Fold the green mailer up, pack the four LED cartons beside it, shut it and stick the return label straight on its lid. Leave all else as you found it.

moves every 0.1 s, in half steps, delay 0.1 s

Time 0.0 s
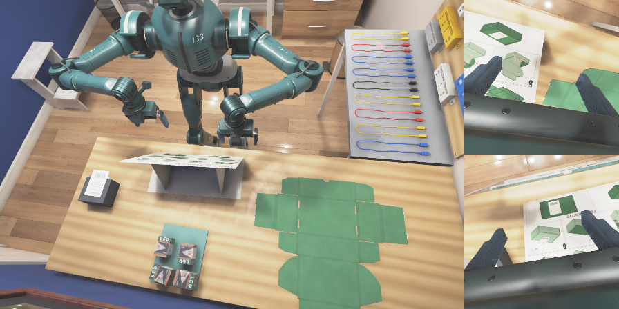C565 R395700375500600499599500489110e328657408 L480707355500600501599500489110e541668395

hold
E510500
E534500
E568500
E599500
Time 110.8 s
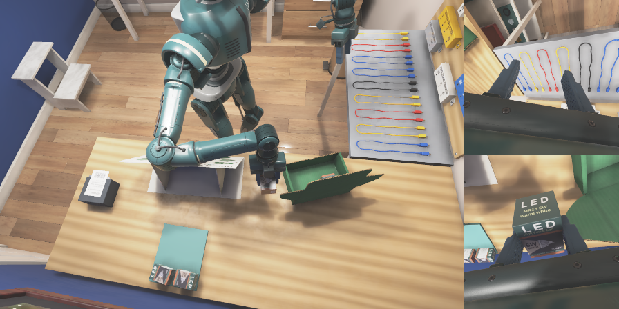C565 R506709317502595469600500506050e430659324 L586698438519594470560513579062e570637529

R591540529500492500500
R599548508501494499500
R605550497501492499500
R603550495500492500500
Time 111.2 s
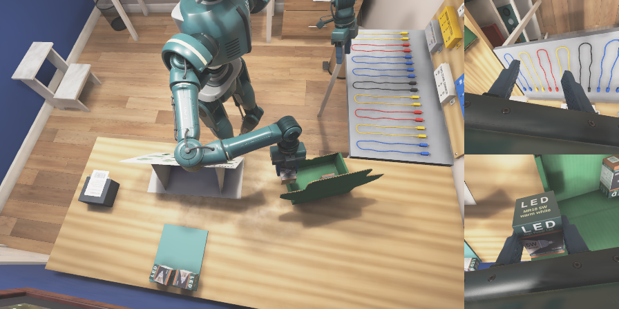C565 R525717325503595469599500511050e450663325 L586698438519594470560513579062e570637529

R594546488
R581546481500498497500
R550558477
R519572476
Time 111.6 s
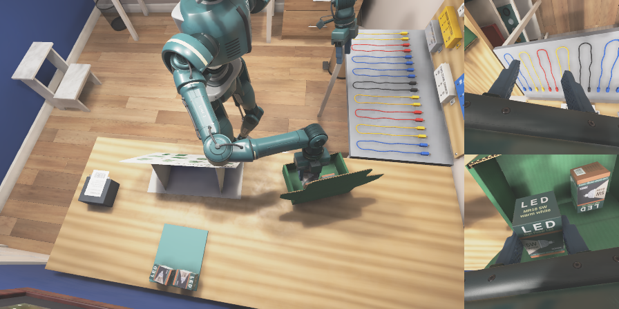C565 R545728323504595470599501515050e468668330 L586698438519594470560513579062e570637529

R503576477
R502570482
R500562486
R500552489
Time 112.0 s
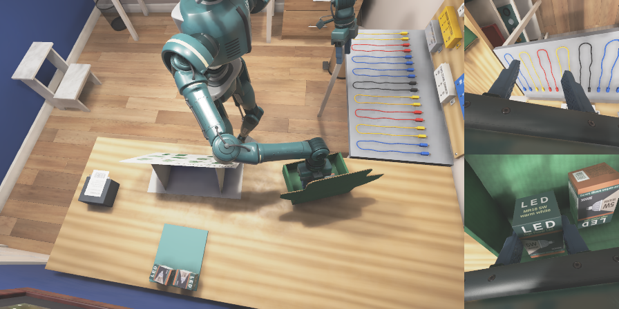C565 R548743319505595470599500515050e472674334 L586698438519594470561513579062e570637529

R500530492
hold
hold
hold
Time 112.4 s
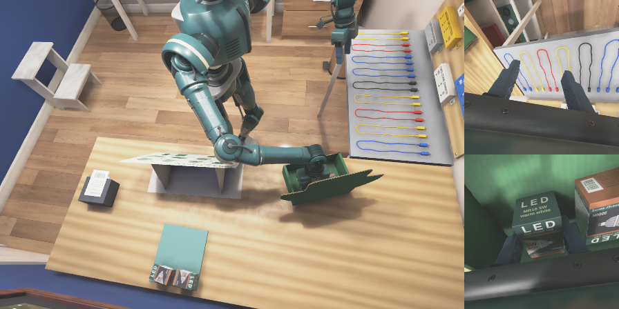C565 R548750318505595470599500515050e473677335 L586698438519594470560513579062e570638529

R500500500500500500510
hold
hold
hold
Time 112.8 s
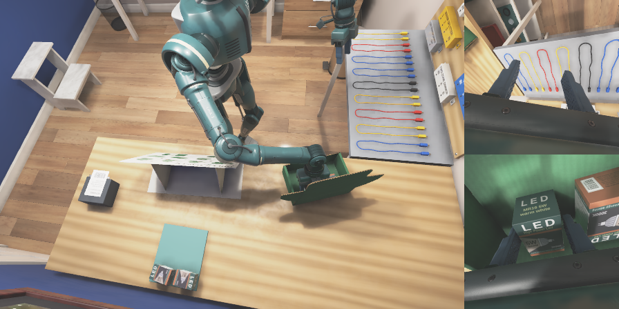C565 R548750318505595470599500515060e473677335 L586698438519594470560513579062e570638529

R500478503
R500438508
R497404517
R494394528
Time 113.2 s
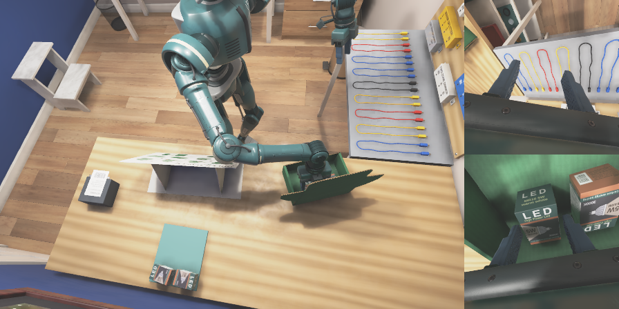C565 R548742319505595470599499515060e472675334 L586698438519594470560513579062e570638529

R470404529499500501521
R432420521499504501500
R399434510501506501500
R387440506501506501500
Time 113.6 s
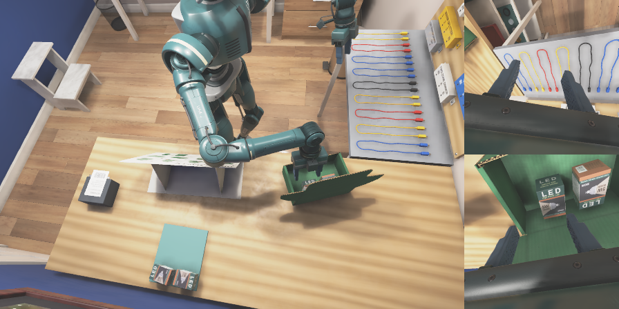C565 R538722324505595469599499514075e464666328 L586698438519594470561513579062e570638529

R385442507501506501500
R385442507501508501500
R396448484497508503500
R415456443491508503500
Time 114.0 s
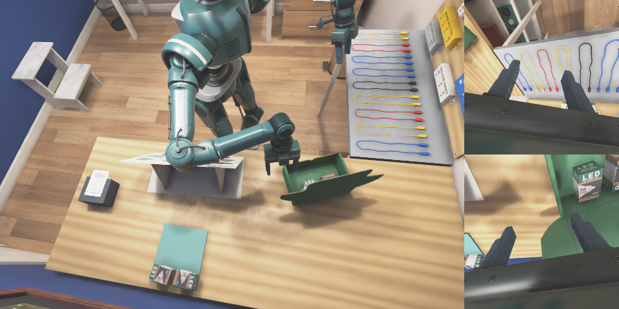C565 R514709325504595469600499509081e442660324 L586698438519594470561513579062e570638529

R431464411487510501500
R439468395483512500500
R439476393482514501500
R437486391484516501500
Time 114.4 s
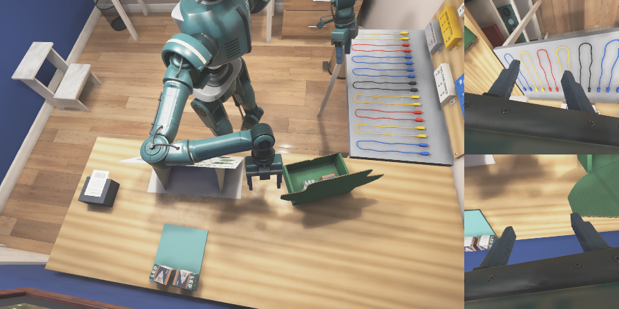C565 R500701306501591459600499501081e425656325 L586698438519594470561513579062e570638529

R435500391484518501500
R435508391484518501500
R435512391486520503500
R435512391486520503500
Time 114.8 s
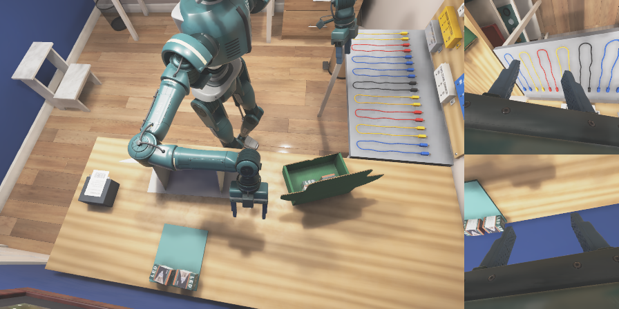C565 R485701282494586449599500488081e416655327 L586698438519594470561513579062e570638529

R427516406487518501500
R410524429492514500500
R395532448496510498500
R388538464499508499500
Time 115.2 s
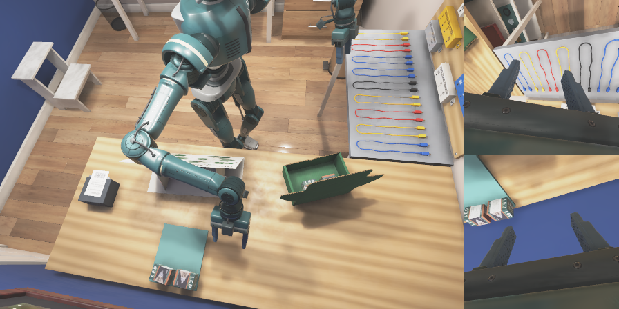C565 R468706264487582445597500476081e410655329 L586698438519594470561513579062e570638529

R383540470500506500500
R383538470500506500500
R383538470500506500500
R383538470500506500500e464490523
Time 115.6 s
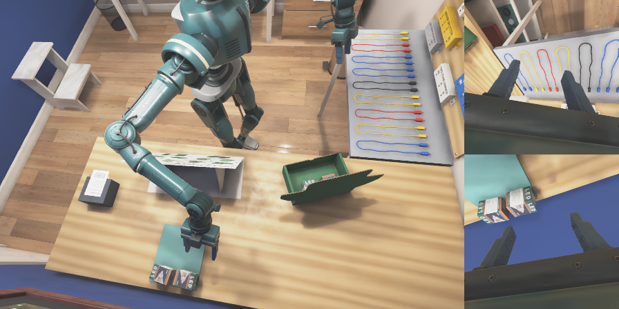C565 R442714256484582445596500472081e398651336 L586698438519594470561513579062e570638529

R383538470500506500500e470498521
R383538470500506500500e480496517
R386544471500504500500
R392552474500502500500
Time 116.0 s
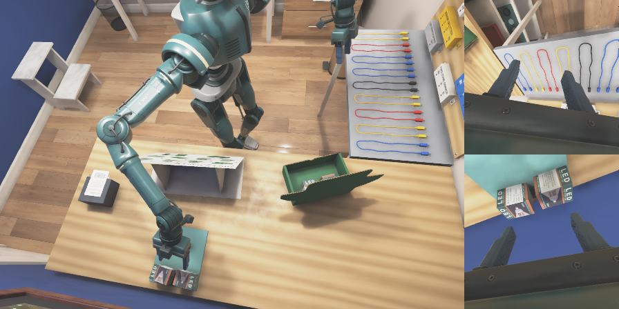C565 R417723250482582446595500468081e392649340 L586698438519594470561513579062e570638529

R421542478
R463520491
R493504498
hold
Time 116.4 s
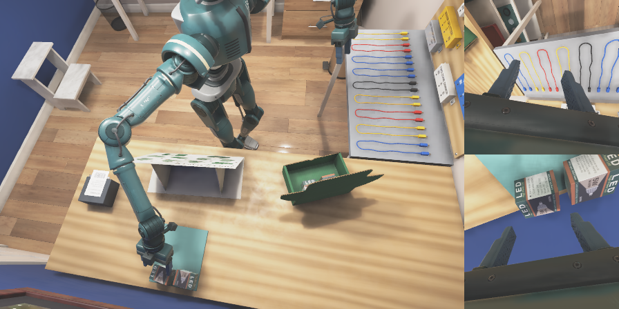C565 R403730246482582446595500467081e393649340 L586698438519594470561513579062e570638529

hold
R495524486
R489548471
R488556467
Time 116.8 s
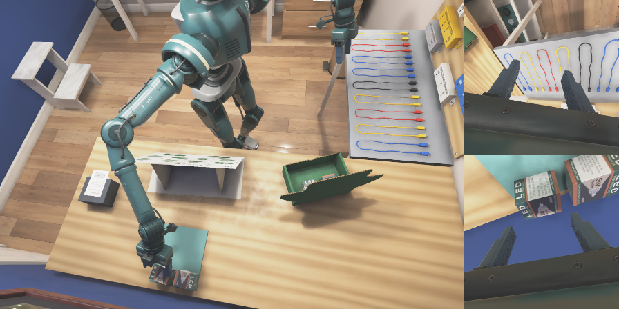C565 R402733244482582446595500467081e394650339 L586698438519594470561513579062e570638529

R491554473
R492552480
R493548484
R495530491
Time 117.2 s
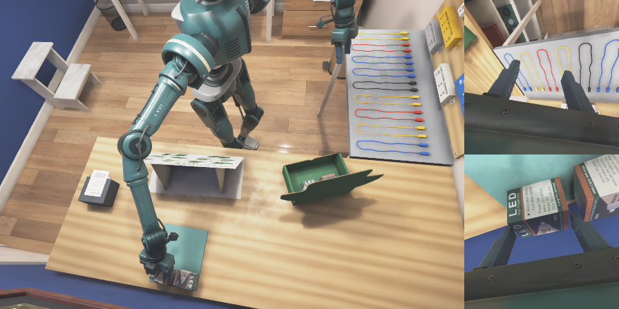C565 R401744239482582446595500468081e404657332 L586698438519594470561513579062e570638529

hold
R500500500
R501500501500500500484
hold
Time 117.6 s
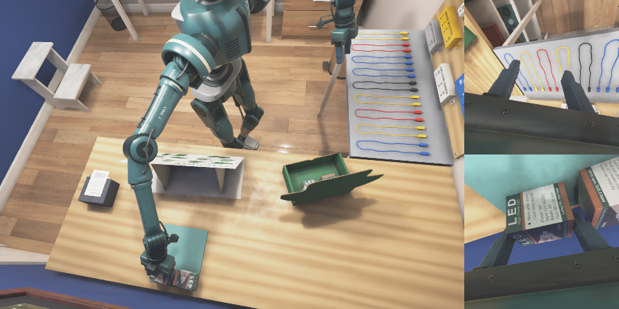C565 R400747238482582446595500468081e408660331 L586698438519594470560513579062e570638529

R500500500
hold
hold
hold
R503464503500500500494
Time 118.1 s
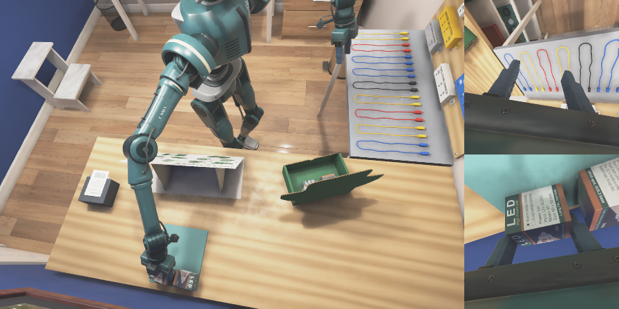C565 R400747238482582446595500468070e408660331 L586698438519594470560513579062e570638529

R504430507
R510408516
R526408522
R560428528500498500500
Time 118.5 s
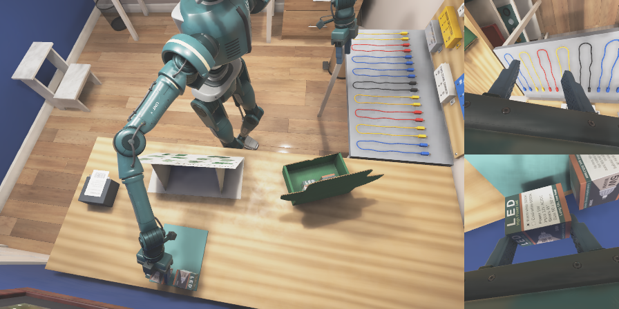C565 R401735240481582446595500467070e400653335 L586698438519594470561513579062e570638529

R595450533500496500500
R614460535500494500500
R617462535500494500500
R615462537500494500500
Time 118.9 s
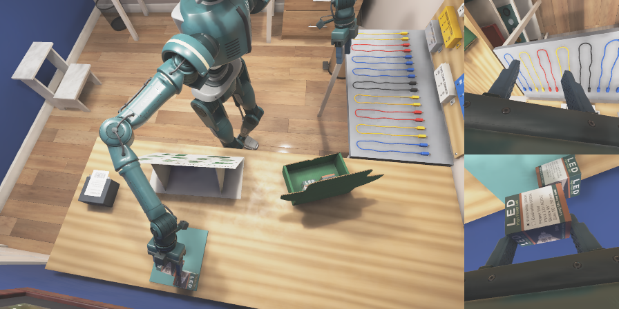C565 R419722247483582445595500470070e394649339 L586698438519594470560513579062e570638529

R615464537
R612464536500496500500
R615464537500494500500
R614462535
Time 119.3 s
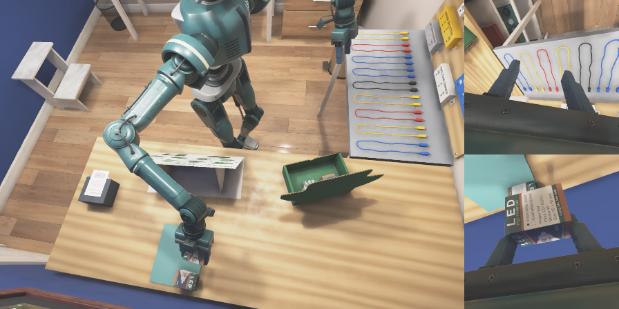C565 R444714255485582445596500473070e398651336 L586698438519594470560513579062e570638529

R612462536500496500500
R611464541501494501500e556510472
R604466548500492500500e554504476
R589476570500488500500e534502484
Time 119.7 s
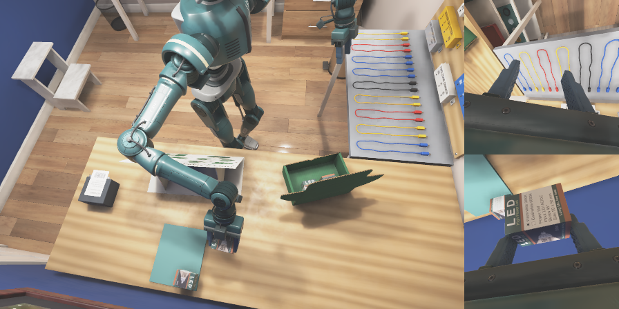C565 R468706263486582444597500476070e409654330 L586698438519594470560513579062e570637529

R574484595500482500500e519500491
R565486606500480500500
R563488606501480501500
R564494605501480501500
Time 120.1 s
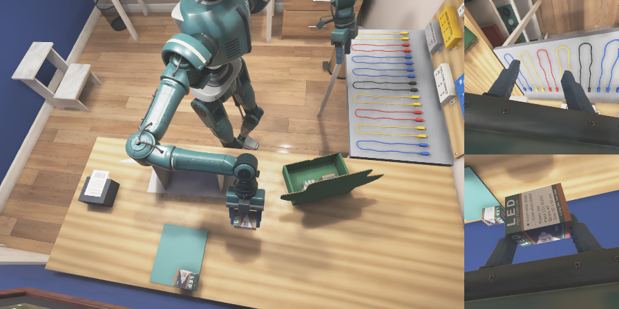C565 R485701282493581442599499488070e415654328 L586698438519594470561513579062e570638529

R564498605501482499500
R560510606501484499500
R557524606501488501500
R557534606501490501500
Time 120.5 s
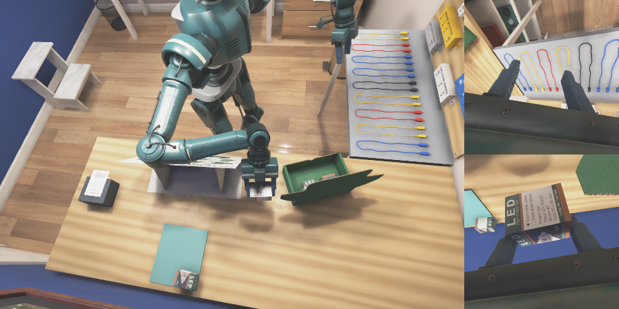C565 R499701305501582442600499501070e423656325 L586698438519594470560513579062e570637529

R560536600500490500500e588518494
R576534574500490500500
R594532543500492500500
R605534526503494500500
